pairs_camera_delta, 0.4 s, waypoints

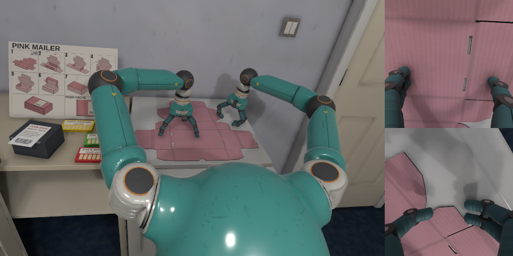R 162 -32 1187, -28 74 61, 85 49 -20, 46, tips 0 -33 131, 12 30 131, -12 30 131. L -54 20 1064, -10 82 56, -99 -1 -17, 126, tips 0 76 145, 12 -74 146, -12 -74 146. Base. Camera 627, 11 -83 -55

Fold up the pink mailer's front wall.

R: position x=-1 y=+5 z=+7 rotation rx=+0.0 ry=-0.4 rz=-0.2 grip=+1 thumb thumb_x=+0 thumb_y=+0 thumb_z=-1 index index_x=+0 index_y=+0 index_z=+0 middle middle_x=+0 middle_y=+1 middle_z=+0 | L: position x=-1 y=+3 z=+3 rotation rx=+0.0 ry=-0.3 rz=-0.4 thumb thumb_x=+0 thumb_y=-3 thumb_z=+1 index index_x=+0 index_y=+0 index_z=+0 middle middle_x=+0 middle_y=+0 middle_z=+0 | base forward=+0 left=-1 turn_left=+0.0
